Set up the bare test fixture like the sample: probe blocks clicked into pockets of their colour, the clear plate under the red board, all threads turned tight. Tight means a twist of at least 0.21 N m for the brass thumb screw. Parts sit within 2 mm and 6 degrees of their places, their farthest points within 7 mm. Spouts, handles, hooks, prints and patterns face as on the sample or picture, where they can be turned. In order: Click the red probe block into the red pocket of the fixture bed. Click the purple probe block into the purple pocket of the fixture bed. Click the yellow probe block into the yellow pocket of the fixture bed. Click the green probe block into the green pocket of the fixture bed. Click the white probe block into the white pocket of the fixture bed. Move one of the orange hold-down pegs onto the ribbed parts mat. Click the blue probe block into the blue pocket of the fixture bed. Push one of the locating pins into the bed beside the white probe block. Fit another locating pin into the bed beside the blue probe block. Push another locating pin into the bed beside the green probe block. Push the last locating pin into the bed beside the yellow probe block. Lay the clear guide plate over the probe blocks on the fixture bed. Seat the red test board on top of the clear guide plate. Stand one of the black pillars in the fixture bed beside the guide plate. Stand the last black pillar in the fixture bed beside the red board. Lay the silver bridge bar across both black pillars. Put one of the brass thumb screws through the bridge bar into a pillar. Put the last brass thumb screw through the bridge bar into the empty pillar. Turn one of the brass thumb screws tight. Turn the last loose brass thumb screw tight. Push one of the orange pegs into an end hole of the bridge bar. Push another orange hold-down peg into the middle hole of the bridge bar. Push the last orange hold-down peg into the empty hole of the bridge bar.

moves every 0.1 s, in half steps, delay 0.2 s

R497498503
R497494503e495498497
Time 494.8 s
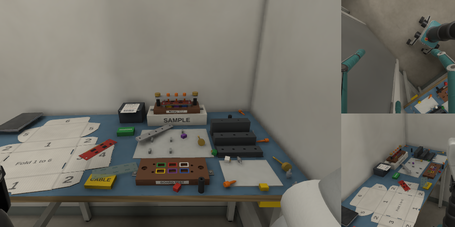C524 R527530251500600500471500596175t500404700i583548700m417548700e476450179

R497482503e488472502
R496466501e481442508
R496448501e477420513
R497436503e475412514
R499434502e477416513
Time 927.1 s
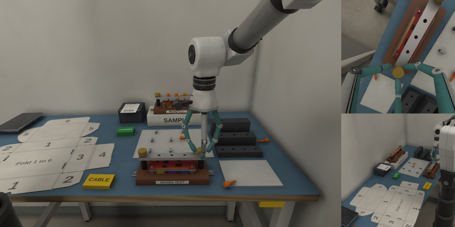C524 R522588373500600500505500600034t500477700i520512700m480511700e545466303

hold
Rt500504499i496497499m504498499
Rt500508497i491494496m508495497
Rt500507498i492495497m507496498
R498498499502508499500t500506498
R498498499502546499500
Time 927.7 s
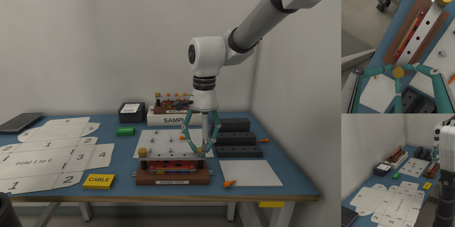C524 R522587373500600499502501600023t500483699i516510699m485509699e545466303

R498498499500590500500m505497498
R498498499500624500500t500505498
R496498501500640500500
R496496499500646500500t500506498i491496497m505495498
R498496499500648500500t500509497i489495496m508494497
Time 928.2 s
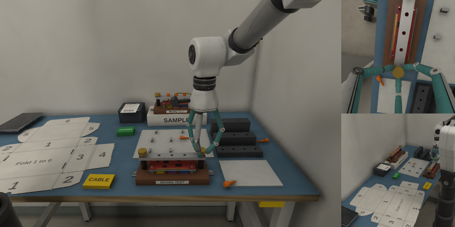C524 R522588373500600500549500587023t500482699i516509699m485509699e545466303

R498496499500648500500t500511497i487494496m510493496
R498496499499648498500m511493496
R498496499499648498500t500511497i486493495m512493496
R498496499499648498500
R498496499500648500500i488494496m511494496
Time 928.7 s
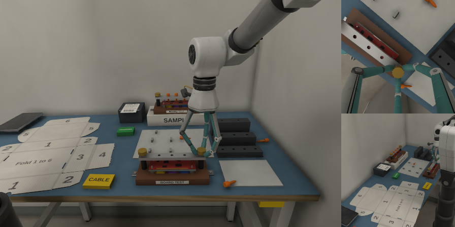C524 R522588373500600500600500502022t500482699i515509699m485508699e545465303

R498496499500648500500
R498496499500648500500
R499496498499648498500
R499496498499648498500t500509497i489494496m510494496
R498496499499646498500
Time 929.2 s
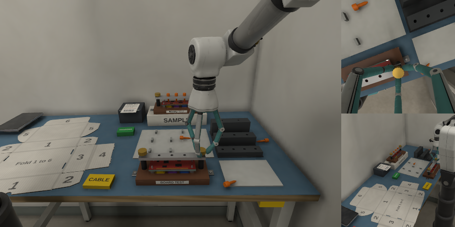C524 R522588373500600500552500415022t500483699i515509699m485509699e545465303

R498496499499646498500t500510497i488493496m511493496
R498496499500648500500t500512497i485491495m514491495
R498496499500648500500t500509498i488493496m511493496
R499496498500648500500
R498496499499648498500t500508498i489494496m510493497
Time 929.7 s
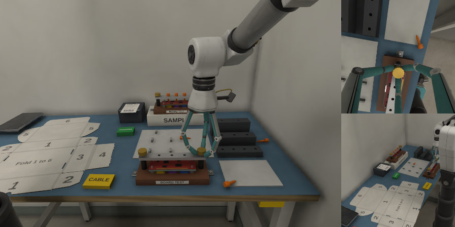C524 R522588374500600500454500411022t500483699i515509699m485509699e545465303

R498496499499648498500t500507498i490494496m509494497
R497496497499648498500t500506498i491494497m508494497
R497496497500648500500t500505498i492495497m507495497
R497496497500648500500m506495498
R498496499500648500500
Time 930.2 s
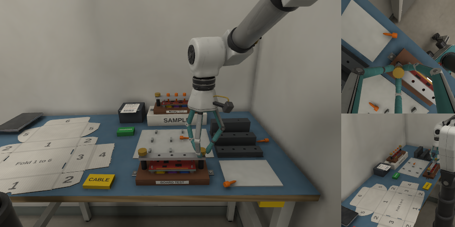C524 R522588374500600500400500495023t500483699i516509699m485509699e545465304

R498496499500646500500t500507498i490495496m508494497
R498496499500640500500t500508498i488494496m509493497
R498496499500602500500
hold
hold
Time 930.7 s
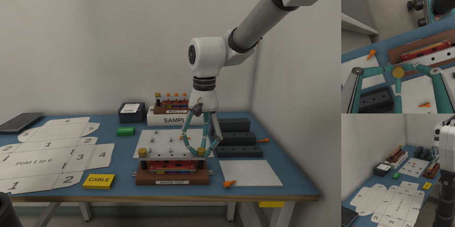C524 R522588373500600500443500582023t500483699i516509699m485509699e545464304

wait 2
Rt500507498i489495496m507494497
Rt500504499i494497498m504497498
Rt500501500i500500501m501500500
Rt500499500i501500500m499501500
Rt500498500i501501500m499501500
Rt500498500i501501499m498501500
Rt500497500i502502500m497501500
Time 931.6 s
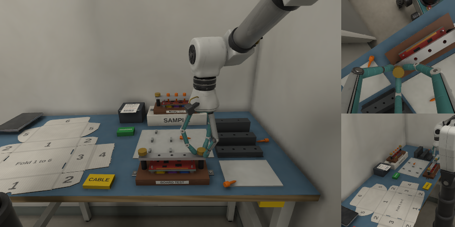C524 R522588374500600500457500590026t500481699i518510700m484510699e545464304

Ri502501500m497501500
Rt500498500
Rm498501500
Rt500499500
R497498497500492500500
R497498497500478500500
R498498499500464500500
R498498499500456500500
R496498499500452500500
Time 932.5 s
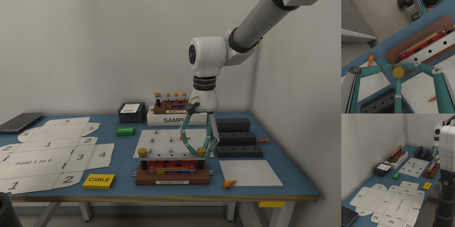C524 R522588373500600500453500588033t500477700i520511699m480512699e545464304

R495498497500452500500
R497498497500434500500
R498498499500406500500
R498498499502378499500
R498498499502362499500
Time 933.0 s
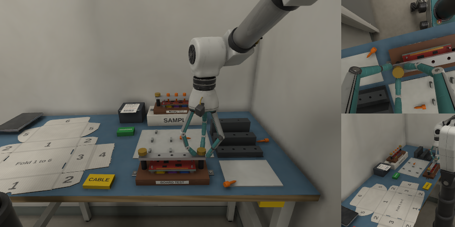C524 R522588373500600500426500567033t500477700i520511699m480512699e545464304

R498498499502356499500
R498498499500354500500
R498496499500352500500
R496496499500352500500
R497498497500352500500
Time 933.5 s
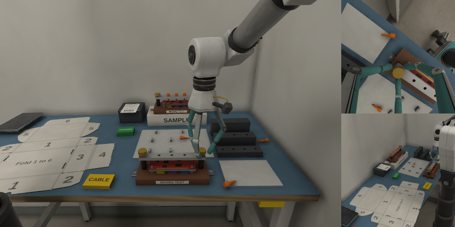C524 R522588373500600500402500481034t500477700i520511699m480512699e545464304

R497498497500354500500
R498498499500354500500
R498498499500352500500e501502496
R498498499501352502500
R498496499501352502500
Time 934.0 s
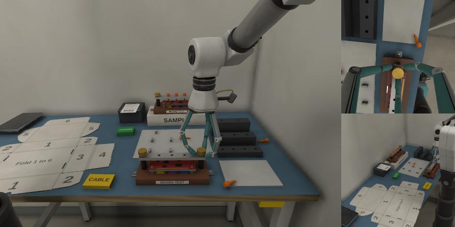C524 R522588373500600500466500406034t500477700i520511699m480512699e545464305

R498496499502354501500
R498496499502354499500
R495498497502352499500
R497498497500352500500
R497498497500352500500
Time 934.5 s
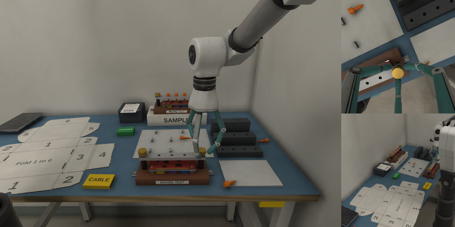C524 R522588374500600500564500423034t500477700i520511699m480512699e545464304

R498498499500352500500
R498498499500352500500
R498496499500352500500
R498496499500354500500
R498496499500354500500
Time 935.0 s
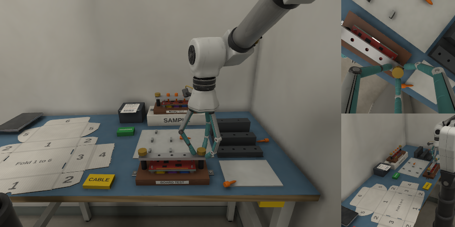C524 R522588374500600500599500516034t500477700i520511699m480512699e545463304

R498498499500354500500
R497498497500352500500
R498498499500376500500
R498498499500422500500
hold
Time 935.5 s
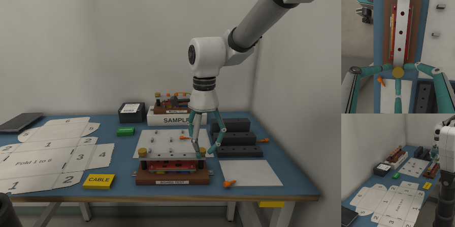C524 R522588373500600500537500593034t500477700i520511699m480512699e545463305

R495498497500488500500
Rt500505500i496498500m504498500
hold
Rt500505500i496498500m504498500
Rt500502499i498499499
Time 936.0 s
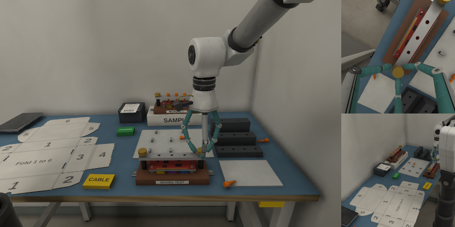C524 R522588374500600500503500600032t500478700i519511699m480512699e545463305

Rt500506498i492495497m507496498
Rt500509497i488493496m511493496
R498498499500524500500t500511497i486492495m513492495
R498496499500568500500
R498496499500610500500
R498496499500634500500m511493496
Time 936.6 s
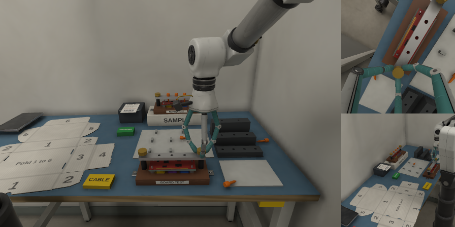C524 R522588373500600500509500600022t500483699i515509699m485509699e545463305

R498496499500644500500t500509497
R498496499500646500500
R498496499500648500500
R498496499499648498500
R498496499499648498500
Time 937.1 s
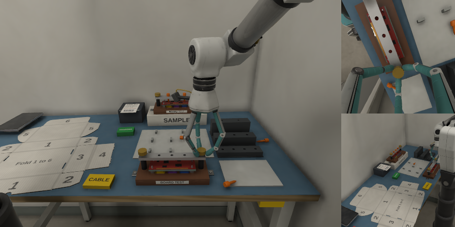C524 R522588373500600500586500551022t500483699i516509699m485510699e545463305

R498496499499648498500
R498496499500648500500
R498496499500648500500
R498496499500648500500
R498496499499646498500t500510497i486494495m511492496
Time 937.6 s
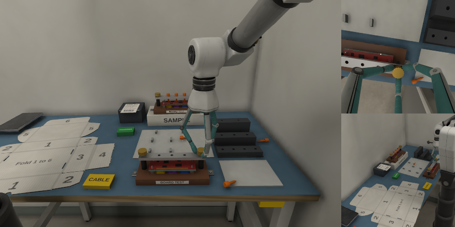C524 R522588373500600500588500452022t500482699i515508699m485509699e545463305

R498496499499646498500
R498496499499648498500
R498496499500648500500
R498496499500648500500
R498496499500648500500
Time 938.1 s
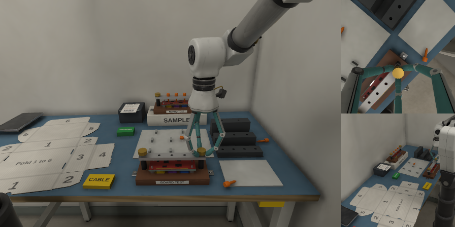C524 R522588374500600500503500400022t500483699i515509699m485509699e545463305

R498496499499648498500
R498496499499648498500
R498496499499648498500t500509497i488492495
R498496499500648500500
R498496499500648500500
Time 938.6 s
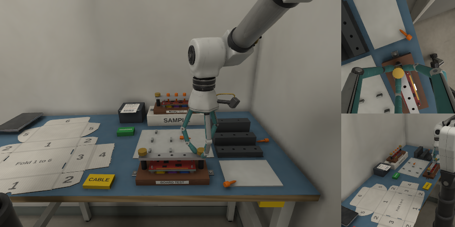C524 R522588373500600500416500446022t500483699i515509699m485509699e545462306

R498496499500648500500
R498496499500648500500i486493495m511491495
R498496499499646498500
R498496499499646498500
R498496499500622500500t500510497i484492495m512491495
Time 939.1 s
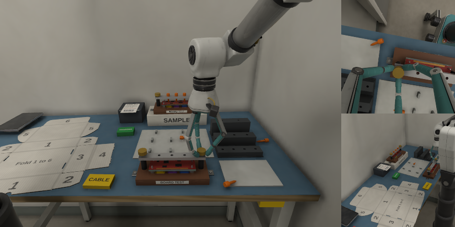C524 R522588373500600500411500546022t500483699i516509699m485509699e545462306

R498494499500580500500t500512496i482491493m514490494e502506491
Rt500510497i485493495m512491495
Rt500509497m511491495
hold
Rt500510497i484493494
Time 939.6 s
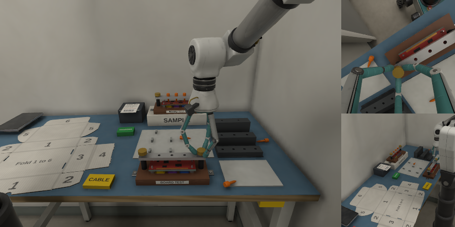C524 R522588373500600500457500590022t500483699i516509699m485509699e545463305

Ri485493495
Rt500507498i489495496m508494497
Rt500502499i496498499m503498499
Rt500499500i501500500m499500500
Rt500499500i501501500m499501500
Rt500498500i501501500m498501500
Rt500498500i501501500m498501500
hold
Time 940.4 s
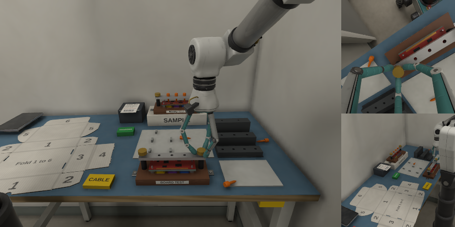C524 R522588374500600500457500590026t500481699i518510699m484510699e545463305

Ri502501500
R497498497500498500500t500499500m498501500
R497500497500484500500t500498500i501501500
R497500497500470500500
R498498499500458500500
R498498499500454500500m499500501
R498498499500452500500t500500501
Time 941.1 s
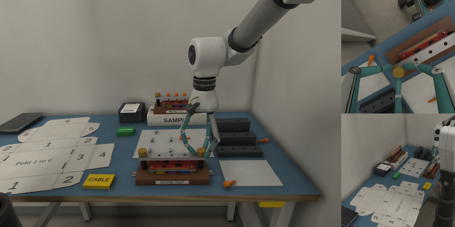C524 R522588373500600500451500587033t500477699i520511700m481512699e545463305

R498498499500446500500
R498498499500420500500
R496498499500390500500
R496498499502368499500
R496498499502358499500
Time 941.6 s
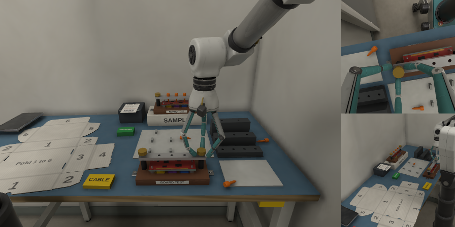C524 R522588374500600500422500563033t500477700i520511700m480512700e545463305

R497498497500354500500
R497498497500352500500
R498496499500352500500
R498496499500352500500
R497498497500352500500
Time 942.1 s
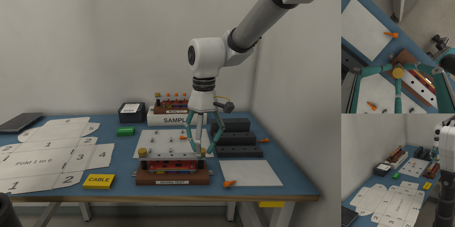C524 R522588373500600500404500471033t500477700i520511700m480512700e545463305

R497498497500352500500
R498498499501352502500
R498496499501352502500
R498498499500354500500
R498498499502354499500e501504496
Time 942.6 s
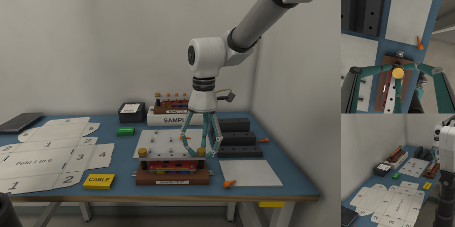C524 R522588374500600500477500403033t500477700i520511700m480512700e545463306

R498498499502352499500
R498496499501352502500
R497496497500352500500
R498496499500352500500
R498498499500352500500
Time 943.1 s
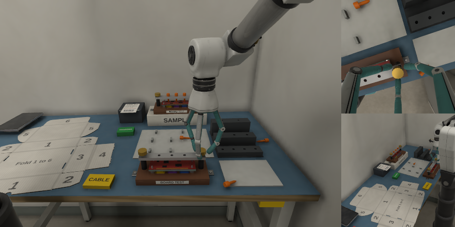C524 R522588373500600500572500431033t500477700i520511700m480512700e545463305

R498498499500352500500
R497498497500352500500
R498498499501352502500
R498496499501352502500
R498498499500352500500
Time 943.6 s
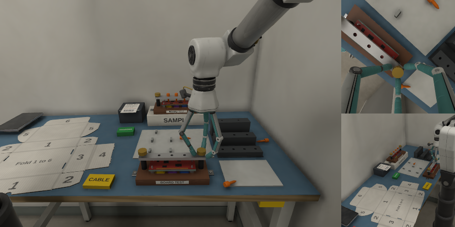C524 R522588373500600500596500527033t500477700i520511700m480512700e545463305

R498498499500352500500
R496498499500360500500
R496498499500400500500
R495498497500444500500
hold
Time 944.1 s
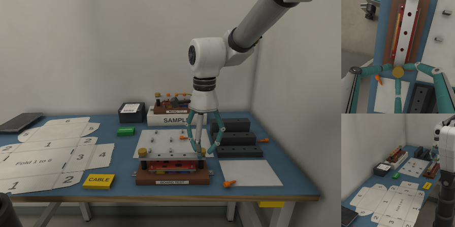C524 R522588374500600500526500597033t500477700i520511700m480512700e545462306

R498496499t500504500i497499500m503498500
Rt500506500i496498500m505497500
Rt500503499i498499499m503498499
Rt500508497i491495497m510495496
R498498499500508500500t500509497i489493496m511494496
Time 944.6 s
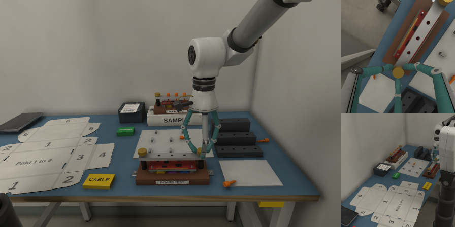C524 R522588373500600500502500600027t500480700i517510700m482510700e545462306

R498498499500546500500i489493497
R498496499500590500500t500511497i486492496m513493496
R498496499500624500500i485493495m512492495
R498496499500640500500t500511496m512491495e501504496
R496496499499646498500i484493494
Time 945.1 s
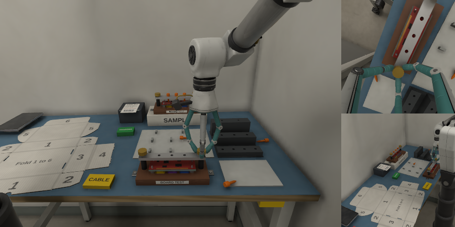C524 R522588373500600500522500598022t500482699i516508699m486509699e545462306

R496496499499648498500t500512496m513491495
R498496499499648498500i484492494
R498496499500646500500m514491495
R498496499500646500500
R498496499500648500500
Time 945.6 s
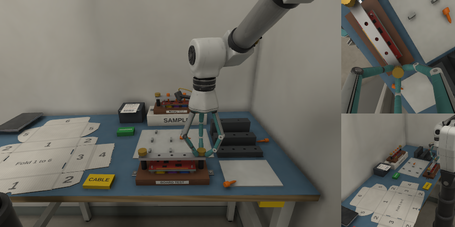C524 R522588373500600500594500533022t500482699i515509699m485508699e545463305

R498496499499648498500
R498496499499648498500
R498496499499648498500t500513496i484492494m516490494
R498496499499648498500t500514496i483491494
R498496499499648498500
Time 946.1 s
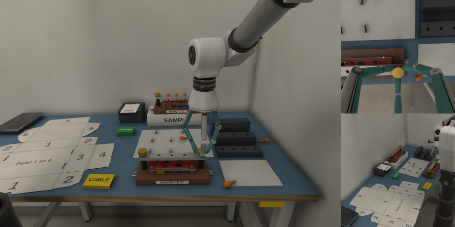C524 R522588373500600500577500436022t500482699i515509699m485508699e545462305

R498496499500648500500t500512497i485492495m515491495
R498496499500648500500t500510497i487493495m513492495
R499496498499648498500m513491495e501502496
R499496498499648498500t500509497m512491495
R498496499499646498500
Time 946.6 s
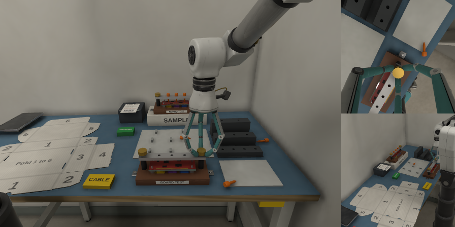C524 R522588374500600500484500401022t500483699i515509699m485509699e545462306

R498496499499646498500t500510497i486491495m514490494
R498496499500648500500t500512497i484490494m516489494
R498496499500648500500t500513496i482489493m518488492
R499496498500648500500m517488493
R498496499499648498500t500512496i482490493m516489493
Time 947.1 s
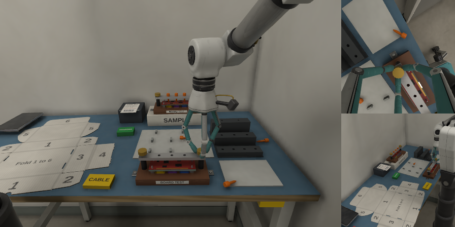C524 R522588374500600500407500463022t500483699i515509699m485509699e545463305

R498496499499648498500i483491494m515489494
R498496499500648500500t500511497
R498496499500640500500
R498496499500602500500m514490494
hold
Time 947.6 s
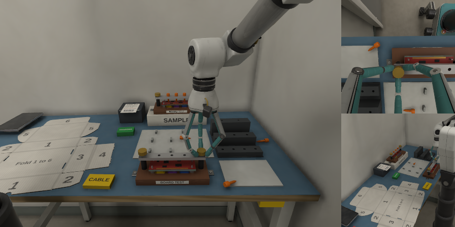C524 R522588374500600500421500562022t500483699i516509699m485509699e545463305

Rt500511497i484492495m513490495
Rt500510497
R498496499500502500500i485493495m512491495
hold
Rt500509497i486493495m511491495
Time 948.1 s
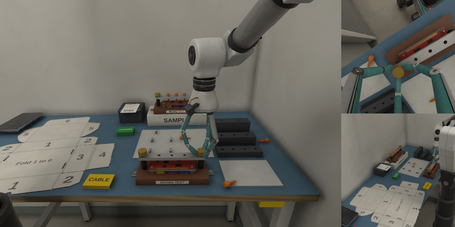C524 R522588374500600500456500590022t500482699i516509699m485508699e545463306

Rt500505499i493497498m506496498
Rt500500501i499500500m501500500
Rt500499500i501500500m499500500
Rt500499500i501501500m498501500
Rt500498499i501501500
Rt500497500i502501500m498501500
Ri502501500m498501500
Rm498501500
Rt500499500i501501500m498501500
hold
R497498497500492500500m499501500
R497498497500478500500
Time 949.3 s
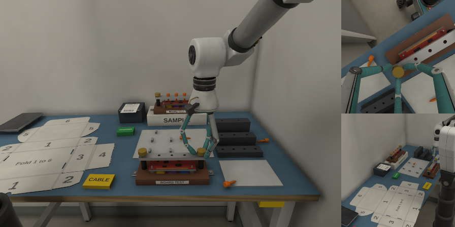C524 R522588374500600500456500590032t500477700i520511700m481511699e545463305

R497498497500464500500e501504496
R498496499500456500500
R496496499500452500500
R496496499500450500500
R497498497500434500500
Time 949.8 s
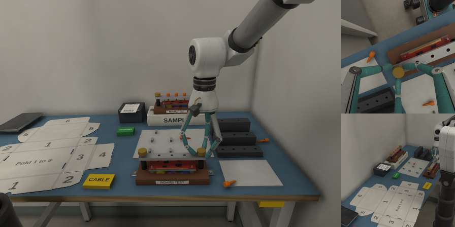C524 R522588373500600500440500580033t500477700i520512700m480512699e545463305

R498498499502406499500
R498498499502378499500
R498498499500362500500
R498496499500356500500
R498498499500354500500
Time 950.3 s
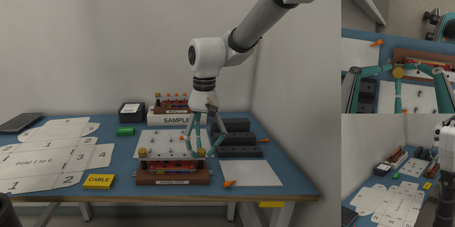C524 R522588373500600500405500531033t500477700i520512700m480512699e545463305

R497498497500352500500
R498498499500352500500
R498496499500352500500
R498498499500352500500
R497498497501354502500
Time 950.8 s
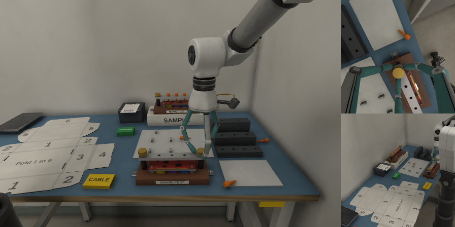C524 R522588374500600500425500434033t500477700i520512700m480512699e545463305

R498498499502354501500e500500494
R498496499502354501500
R496496499502352499500
R496496499500352500500
R496498499500352500500
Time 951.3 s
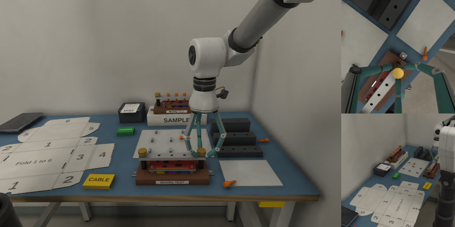C524 R522588374500600500518500402033t500477700i520512700m480512699e545463305

R498498499500352500500
R498498499500352500500
R497498497500352500500
R497498497500354500500
R498498499501354502500
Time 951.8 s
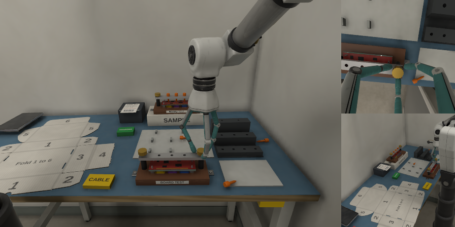C524 R522588374500600500594500466033t500477700i520512700m480512699e545463305

R498496499501354502500
R498498499500352500500
R498498499500352500500
R498498499500352500500
R498496499500352500500e501502496
